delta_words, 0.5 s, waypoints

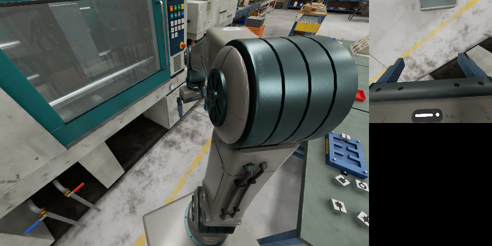R 40 397 456, 0 100 0, -92 0 -40, 110. Base. Camera 735, 0 72 70, 100 0 0

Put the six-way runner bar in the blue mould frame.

R right 0 B537498425
